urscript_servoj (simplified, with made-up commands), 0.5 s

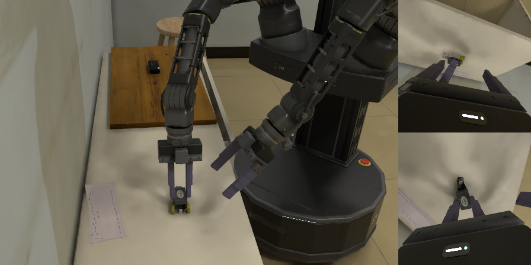R joints 1 76 6 60 -27 39 -28, 668 -81 493, 15 16 -98, -72 69 0, 31. L joints -6 57 -5 104 -37 -17 -2, 616 15 556, 51 -43 -74, 64 77 0, 110. Torso joints 358. Camera 1414 526 1259, -69 -51 -52, -61 79 4
right: servoj([0.0247, 1.3209, 0.1062, 1.0450, -0.4744, 0.6776, -0.4808])
right: rq_move(182)
left: servoj([-0.1090, 0.9990, -0.0832, 1.8187, -0.6446, -0.2923, -0.0363])
left: rq_move(0)
set_torso([0.358])

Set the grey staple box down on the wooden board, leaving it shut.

right: servoj([0.0174, 1.2081, 0.1063, 1.1575, -0.4698, 0.6819, -0.4662])
right: rq_move(188)
